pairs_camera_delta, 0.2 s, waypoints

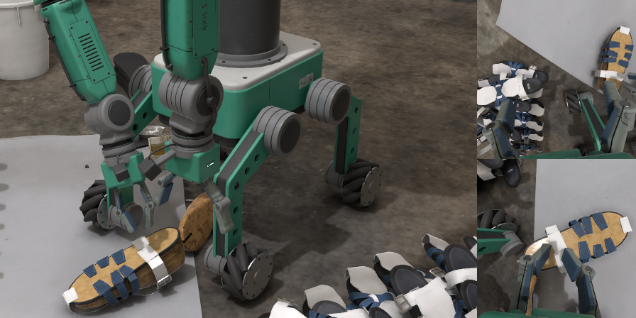R -188 125 1521, 25 96 14, -96 22 17, 21. L -73 93 1285, -1 88 47, -79 -30 54, 116. Camera 978, 1 -88 -47

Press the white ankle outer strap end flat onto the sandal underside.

R: position x=+0 y=-44 z=-22 rotation rx=+0.3 ry=+0.0 rz=-0.1 grip=+28 | L: position x=+0 y=+0 z=+0 rotation rx=+0.0 ry=+0.0 rz=-0.1
